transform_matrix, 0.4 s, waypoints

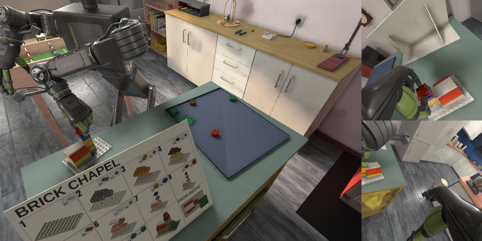R 379 -131 226, 0 0 -100, 100 0 0, 96, tips 15 -12 123, 21 106 124, 4 106 125, -13 107 122, -28 104 102. L 474 140 118, 1 -1 -100, -39 -92 0, 16, tips 18 -25 107, 17 -67 108, 6 -45 64, -10 -43 57, -22 -41 52. Base. Camera 859 588 626, -71 -16 -69, -22 98 1
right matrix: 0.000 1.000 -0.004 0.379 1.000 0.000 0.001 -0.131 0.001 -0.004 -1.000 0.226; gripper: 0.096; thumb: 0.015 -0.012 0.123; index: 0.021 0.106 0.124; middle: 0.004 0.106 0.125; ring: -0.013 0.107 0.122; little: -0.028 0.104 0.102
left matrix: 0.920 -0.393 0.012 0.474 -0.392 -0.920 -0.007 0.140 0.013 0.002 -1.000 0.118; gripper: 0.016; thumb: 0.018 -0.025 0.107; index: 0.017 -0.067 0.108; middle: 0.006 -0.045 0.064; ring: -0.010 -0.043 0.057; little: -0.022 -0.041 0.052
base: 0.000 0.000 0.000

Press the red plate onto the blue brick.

right matrix: 0.000 1.000 -0.004 0.379 1.000 0.000 0.000 -0.131 0.000 -0.004 -1.000 0.226
left matrix: 0.916 -0.401 0.034 0.471 -0.400 -0.916 -0.022 0.141 0.040 0.006 -0.999 0.113; gripper: 0.001; thumb: 0.018 -0.028 0.105; index: 0.018 -0.062 0.106
